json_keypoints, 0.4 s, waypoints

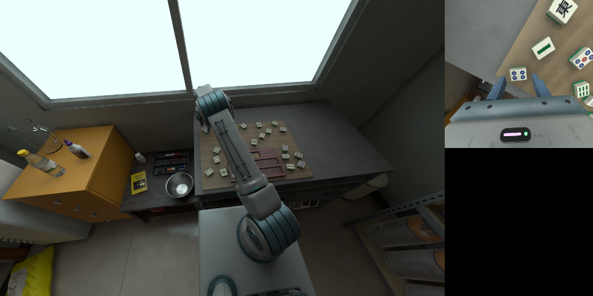R 697 176 59, 0 0 -100, -77 -63 0, 56. Base. Camera -2 142 734, 61 -7 -79, -11 -99 0
{"arm": {"points": [697.0, 175.2, 179.2, 726.2, 199.7, 59.3, 667.5, 151.6, 59.2]}, "base": [0.0, 0.0, 0.000]}

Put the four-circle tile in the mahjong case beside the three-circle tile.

{"arm": {"points": [697.7, 176.9, 155.3, 723.4, 199.7, 35.3, 671.1, 154.9, 35.3]}}
